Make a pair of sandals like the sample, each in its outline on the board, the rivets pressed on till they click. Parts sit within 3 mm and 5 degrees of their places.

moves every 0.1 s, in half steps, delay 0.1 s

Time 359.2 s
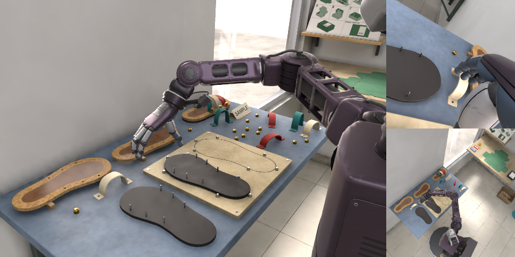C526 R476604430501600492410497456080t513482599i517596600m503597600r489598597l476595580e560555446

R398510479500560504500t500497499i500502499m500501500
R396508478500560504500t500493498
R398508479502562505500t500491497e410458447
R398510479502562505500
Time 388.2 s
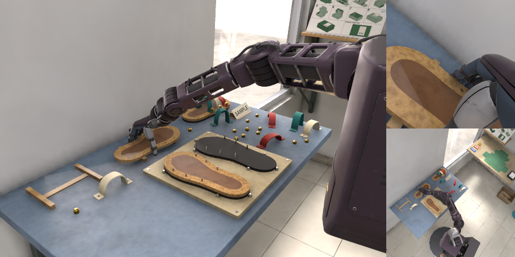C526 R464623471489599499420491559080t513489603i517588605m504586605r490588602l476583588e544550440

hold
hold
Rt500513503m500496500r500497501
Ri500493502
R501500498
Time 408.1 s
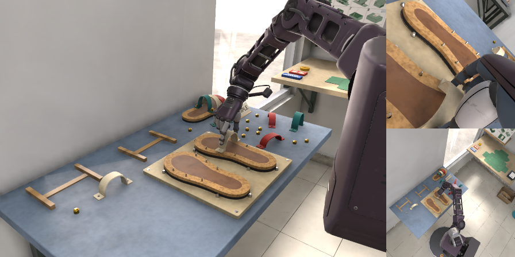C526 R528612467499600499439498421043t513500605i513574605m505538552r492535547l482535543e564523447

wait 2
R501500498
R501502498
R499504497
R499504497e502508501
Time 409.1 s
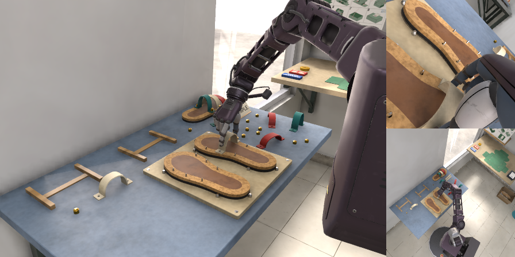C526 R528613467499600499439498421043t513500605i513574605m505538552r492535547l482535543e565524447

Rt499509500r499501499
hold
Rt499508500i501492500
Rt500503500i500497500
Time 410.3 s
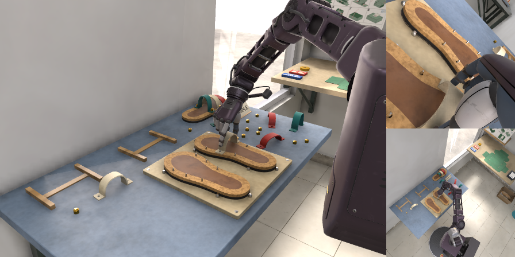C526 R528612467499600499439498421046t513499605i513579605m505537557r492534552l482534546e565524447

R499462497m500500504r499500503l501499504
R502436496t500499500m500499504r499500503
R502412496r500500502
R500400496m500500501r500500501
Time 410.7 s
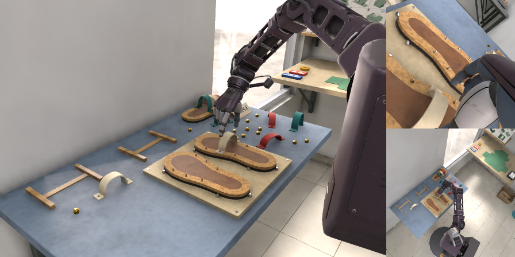C526 R528600467498600499439498421047t513499605i513580605m505536562r492534555l482533550e568514445

R499406497e509442480
R501426498e505456483
R499450497e503472488
R501472498
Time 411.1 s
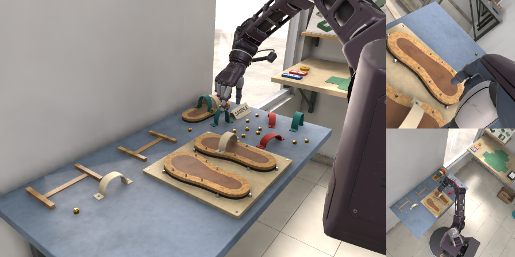C526 R528584467498600499439498421047t513498605i513580605m505537562r492534555l482533550e570504441

hold
hold
hold
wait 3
R501498498501500503500
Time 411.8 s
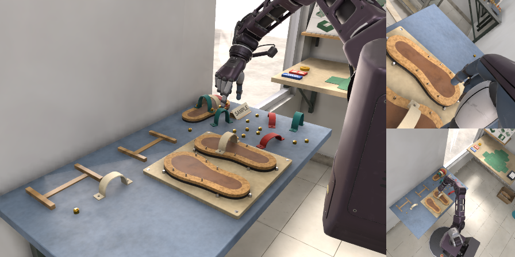C526 R528583467499600499439498421047t513498605i513580605m505537562r492534555l482533550e570504441

R502496501502502505500
R505494504501506512500
R507492510501510518500
R509492515500512524500e541510505
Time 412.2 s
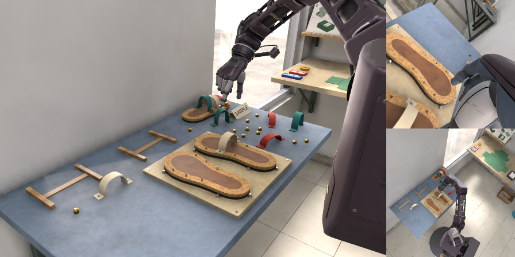C526 R528582468493600500437495423047t513498605i513580605m505537562r492534555l482533550e572504441

R508490517501514529500
R507490518502518536500
R509490519501522542500e576530507
R506494520501524546500e576540505
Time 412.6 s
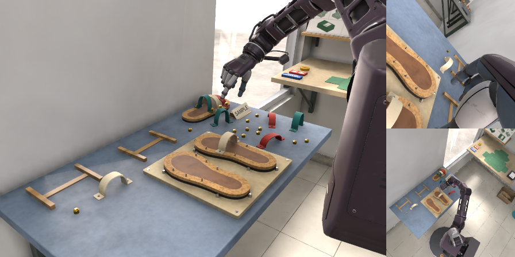C526 R529580472470595502431480430047t513498605i513580605m505537562r492534555l482533550e583506442

R500498520501526548500e577554503
R493504516499528552500e575568502
R482508512496530555500e572584499
R467512505493530556500e560598498
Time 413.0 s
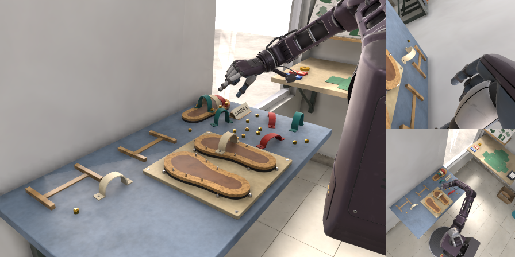C526 R527580477436576512431451446047t513498605i513580605m505537562r492534555l482533550e603521443

R448514495489530554500e542614499
R427514483486528553500
R404510471484524552500e492628499
R388514471481526544500e469626497
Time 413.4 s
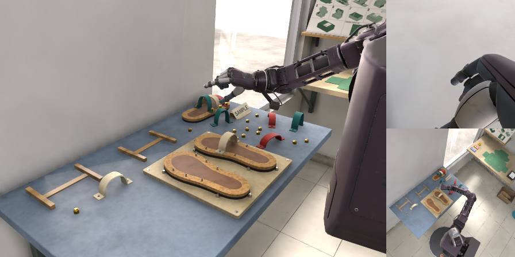C526 R515582476417552520444426463047t513498605i513580605m505537562r492534555l482533550e608538443

R375526480475532528500e442610498
R367548479469532506500e423594497
R353558451465522489500e403578497
R338556407467502477500e388558497
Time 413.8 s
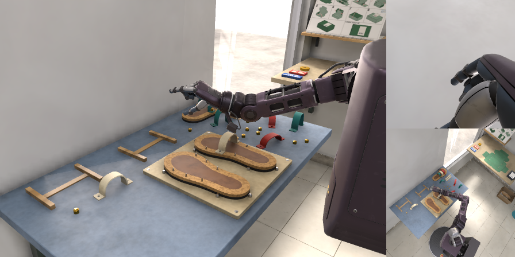C526 R485590469416546528450414493047t513498605i513580605m505537562r492534555l482533550e592566442

R333538359473480471500e373538495
R338514317481460468500e366518491
R363494313493448466500e371490491
R407490369511450461500e392460498
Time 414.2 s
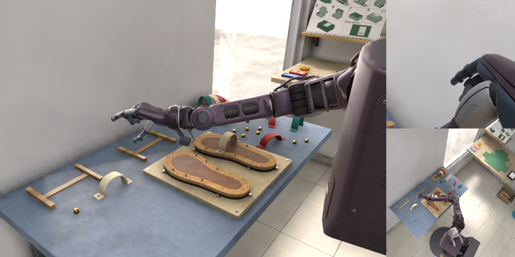C526 R452595435425566501434425489047t513498605i513580605m505537562r492534555l482533550e565570440

R449494447524460456500e419436506
R477488497531466455500e440424508
R492476518531470459500e449422506
R500464524528472462500e455422502
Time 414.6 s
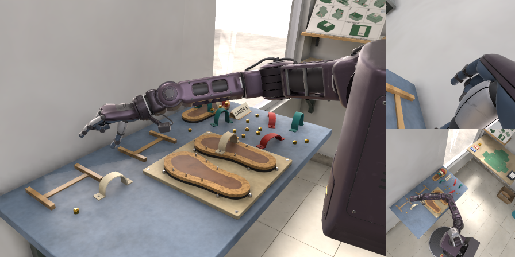C526 R445594429445584498423449462047t513498605i513580605m505537562r492534555l482533550e552560441

R508454526526474466500e461422500
R514444528524476469500e469422497
R521438527520478474500e477424497
R523438521518480475500
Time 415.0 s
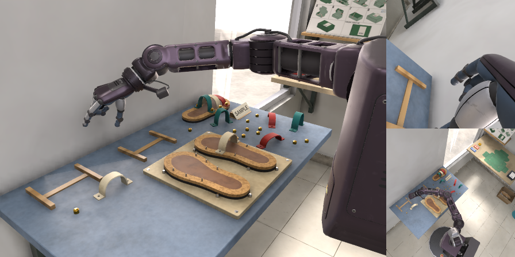C526 R448583436468594507424478439047t513498605i513580605m505537562r492534555l482533550e543540441

R521456498509482474500
R512488464498482469500e458460475
R503516438490484467500e448474469
R499524436491488472500e456488470
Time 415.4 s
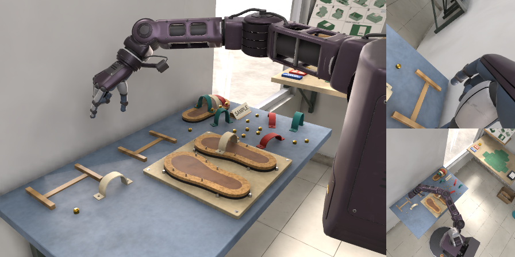C526 R451579433485599506429493429047t513498605i513580605m505537562r492534555l482533550e539533438

R502522446492492479500e468498477
R503514462494496484500e481500483
R503508477495498491500e485498489
R503502488e493498497
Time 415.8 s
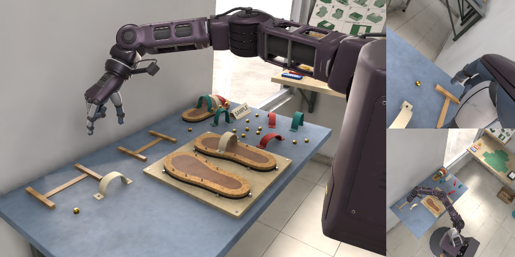C526 R452583423499600499433499426047t513498605i513580605m505537562r492534555l482533550e531531433

Re497500501
hold
hold
hold
R502516496t500497500i500503500
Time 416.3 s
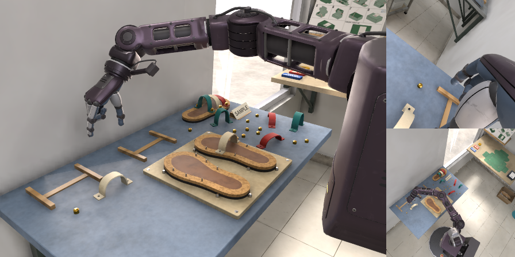C526 R452583422499600499433499426047t513498605i513580605m505537562r492534555l482533550e531531433

R502536496
R501566498503500499500
R499586497t500499500
R500594496
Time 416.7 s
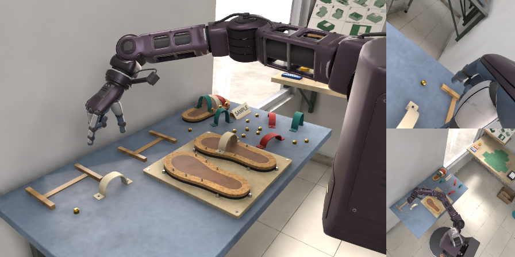C526 R452593422500600500433499426052t513495605i513583605m505537562r492534555l482533550e529538432

R500584496
R502566496
R501544498
R501520498
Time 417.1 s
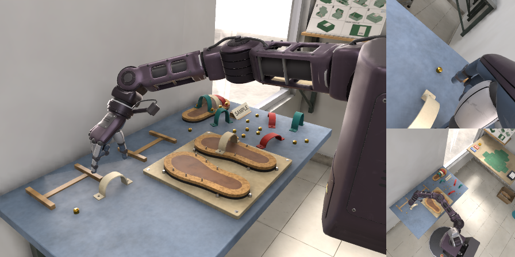C526 R452609422500600500433500426052t513495605i513583605m505537562r492534555l482533550e528548430

hold
hold
R503512499e495502498
R503528499
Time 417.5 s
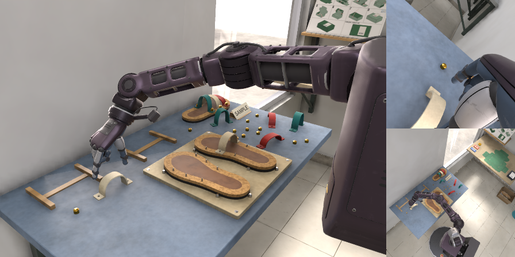C526 R452611422499600500433499426052t513495605i513583605m505537562r492534555l482533550e527548429

R503536499
R503536499t500505500i500495500
R502528496
R502520496i500496500
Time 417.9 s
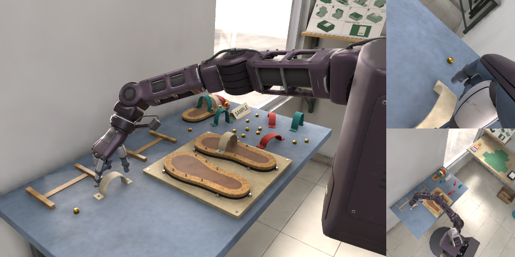C526 R452619423500600500433500426048t513498605i513580606m505537562r492534555l482533550e526553427

R501510498500500500500t500504500i500496500
Rt500504500i500496500
Rt500499500i499500500
Rt500504501i500496501
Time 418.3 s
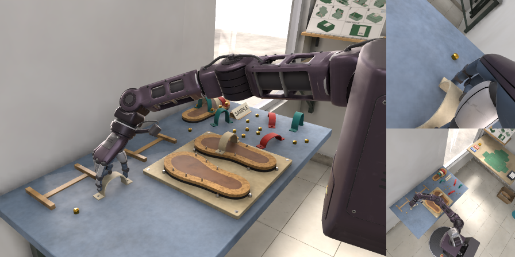C526 R452621423500600500433499426043t513501605i513577605m505537562r492534555l482533550e526554426

Rt500510501i500491501m500500497r500500498l500500498
Ri501490500
Ri501491500r500500498l501500498
Rm500500497r500500498l501500498
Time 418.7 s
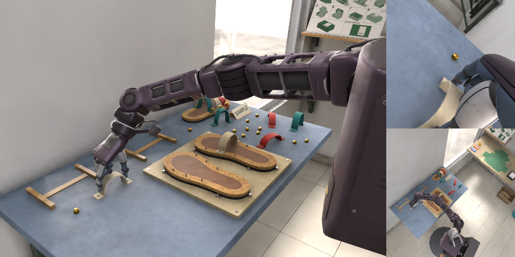C526 R452621423500600500433499426042t513501605i512576606m505537560r492534553l482533548e526554427

Rr500500498
R505492498m500500497r500500498l500500498
R512480499
R530468507500498500500t500510500m500500498r500500498l500500498
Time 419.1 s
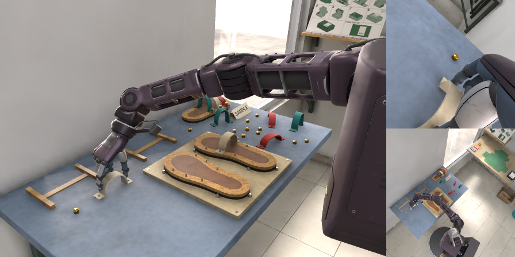C526 R453619423500600500433500426042t512502605i513576606m505537556r492534551l482533546e527553428

R555462513
R583462519500496500500m500500498r500500498l500501498e581458564
R601466523500496500500e597458562
R609472526498494499500e604464552
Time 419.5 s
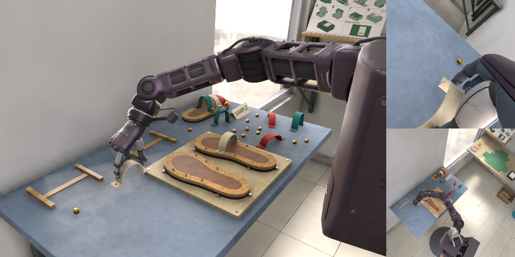C526 R468612427499600500435500424042t512502605i513576605m505537554r492534549l482533544e543545440

R613478526498494499500t501509500m500501499r500501499l500501499
R611484527498494499500
R609490526501494498500
R597494523
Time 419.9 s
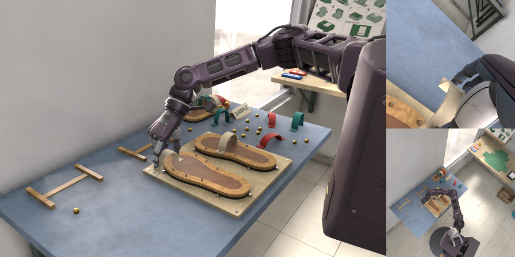C526 R488609432499600499437499422042t513502605i513576605m505538553r492535548l482534543e560541447

R582500518500496500500r499501499l500501500
R557504514
R538510508
R518508504499500497500
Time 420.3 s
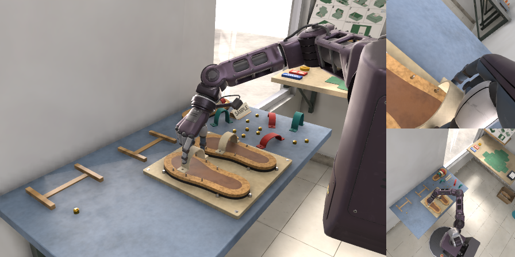C526 R504609436499600500439499421042t513502605i513576605m505538553r491535547l482535543e577541449

R506504501
R501500498
hold
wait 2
R498504499
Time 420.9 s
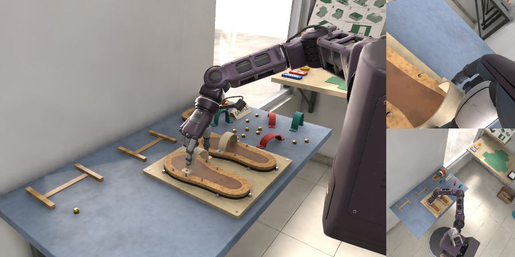C526 R505610436500600499439499421042t513502605i513576605m505538553r491535547l481535543e577541449

R498510499502500501500
R499512497
R502510496
R501508498
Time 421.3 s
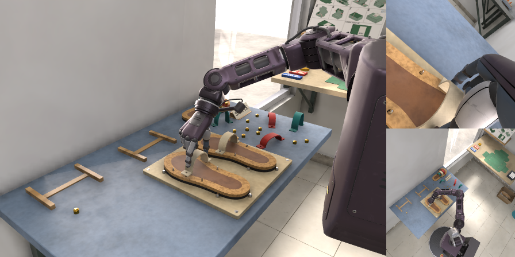C526 R505612436499600500439499421042t513502605i513576605m505538553r491535547l481535543e577542449

R499508497
R499506497
hold
hold
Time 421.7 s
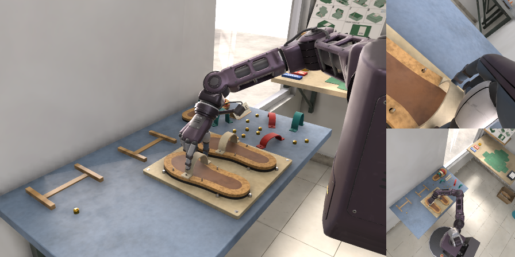C526 R505614436499600500439499421043t513502605i513577606m505538553r491536547l482535543e576543449

Rt500507501i500493501r500501500
Rt500503500i500497500
Rt500499500i500501500r500499500
Rt500498500i500502500r500499500
R501498498
R501494498e497492501
R499486497m500499502r500500501l500500501
R493476495i500501500m500499505r500498503l501497503
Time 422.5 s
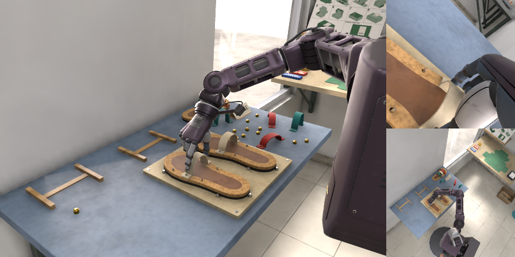C526 R505613437499600500439500421046t513500605i513579606m505538553r491535547l481535543e576541449

R487468490500502500500t500504500i500496500m500499509r500499508l501497507
R466464478500514500500t500511500i500489500
R442462468500526500500
R428470460500540500500t500509500i500490500
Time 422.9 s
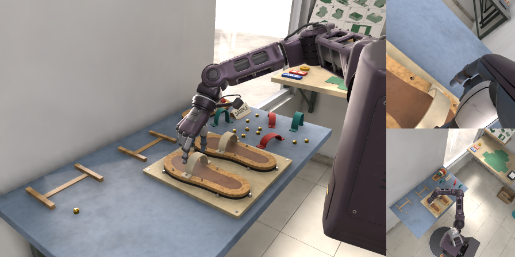C526 R500606434499600500434499425035t513506605i513571606m505536562r491534555l482532550e574539449

R424480458500550500500t500508500i500489500e452470494
R424488458499556502500t500508500i500489500
R424492458499556502500t500509500i500494500
R427496457500556500500t500501499i500495499e431472483
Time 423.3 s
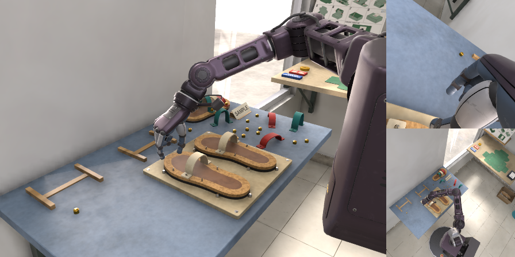C526 R484603426499600500412499453019t513516605i513559606m505537562r491534555l482532550e562532447

R425498456500556500500t501506499i501491498m500500498r500500498l500501499e432496481
R425502456499556502500t500501500i500498500m500501500r501500500l500501500e433518479
R424506460501558503500t500505499i500496499m500500499r500500499l500500499e426528474
R424508460501558503500t499501500i499504500m500500501r500500501l500500501e423528466
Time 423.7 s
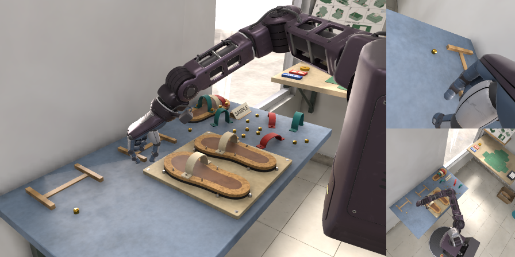C526 R469603417500600500401500489012t513521604i513554605m505537562r492534555l482533550e547533442

R424510458501558503500t500501500e416528457
R426514459501558503500i500504501
R427516462501556503500
R427524462499554502500
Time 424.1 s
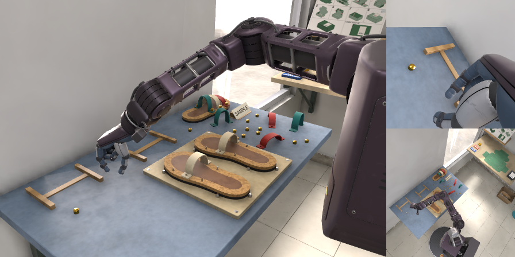C526 R453605409499600501404498530012t513522604i513557605m505537562r492534555l482533550e529539432

R428530460500552500500
R437536464502540501500
R448542469502526501500e447534427
R467540481500514500500
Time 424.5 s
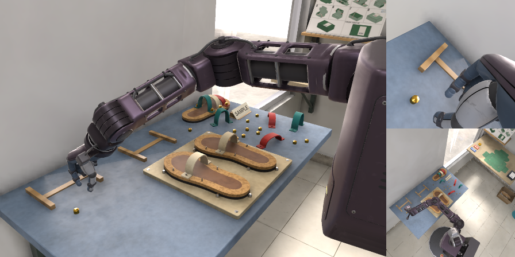C526 R438612402499600501419498558012t513522604i513557605m505537562r492534555l482533551e515547416

R484532491
R495518496
hold
hold
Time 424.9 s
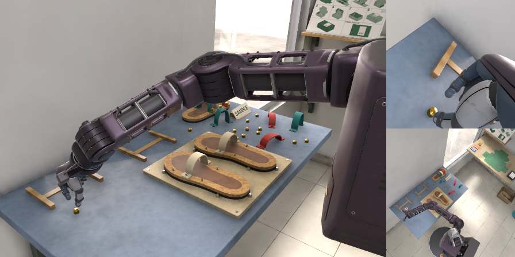C526 R435618400499600501421499561012t513522604i513557605m505537562r492534555l482533551e512550412

hold
R503508499
R504518500
R504526500502500501500
R504526500t500505500i500495500
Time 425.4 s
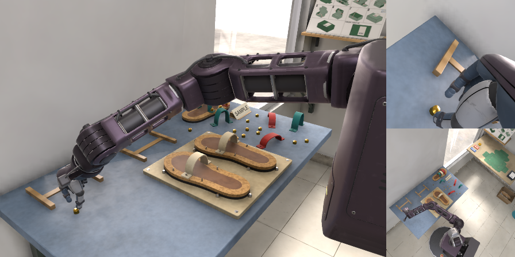C526 R435620400499600501421499561012t513522604i513557605m505537562r492534555l482533551e513551411

R503520499
R501512498i500495500
R501508498t500503500i500494500
Rt500503500i500495500
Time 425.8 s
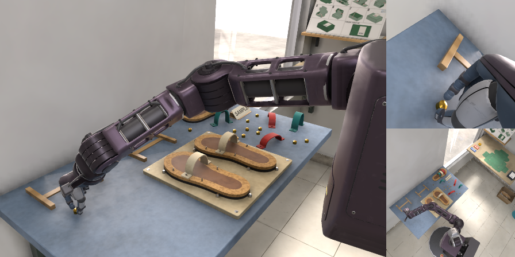C526 R436624401499600502421498561005t513527604i513552606m505537562r492534555l482533551e513554410

Rt500504500i501494500
Rt500501500i501497499
Rt500504499i501494498m500500499r500500499l501500498
Rm500500497r500500497
